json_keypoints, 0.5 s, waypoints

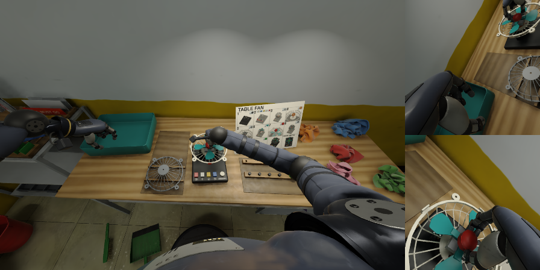R 542 -144 144, -2 -1 -100, 100 -8 -1, 29, tips 11 25 124, 24 70 125, 6 68 125, -10 42 57, -21 41 52. L 531 298 304, 6 6 -100, -68 74 0, 26, tips 15 -19 124, 15 -76 125, 6 -44 74, -10 -40 66, -21 -39 60. Camera 126 -16 751, 62 -13 -77, -21 -98 0
{"right": {"points": [543.4, -142.7, 264.4, 517.3, -142.5, 144.8, 565.8, -146.3, 144.1], "thumb": [10.7, 25.3, 123.8], "index": [24.3, 69.7, 125.5], "middle": [6.0, 68.1, 124.7], "ring": [-9.6, 41.5, 56.9], "little": [-21.4, 40.9, 51.5]}, "left": {"points": [524.0, 291.1, 423.7, 515.7, 314.8, 304.2, 546.9, 281.0, 304.1], "thumb": [15.4, -18.7, 124.0], "index": [15.5, -75.5, 125.3], "middle": [5.8, -43.7, 74.1], "ring": [-9.8, -40.4, 66.1], "little": [-21.1, -38.9, 59.8]}}

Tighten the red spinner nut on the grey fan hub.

{"right": {"points": [543.1, -141.3, 266.2, 511.7, -140.5, 146.8, 570.0, -145.4, 145.8], "thumb": [10.1, 19.3, 123.9], "index": [25.2, 75.3, 125.6], "middle": [5.5, 74.0, 125.0], "ring": [-9.6, 41.5, 57.9], "little": [-21.0, 40.9, 51.5]}, "left": {"points": [523.5, 291.6, 423.8, 515.1, 315.4, 304.2, 546.5, 281.5, 304.2], "thumb": [15.3, -18.9, 124.0], "index": [15.4, -75.6, 125.3], "middle": [5.8, -43.8, 74.3], "ring": [-9.9, -40.5, 66.1], "little": [-20.9, -38.8, 59.8]}}
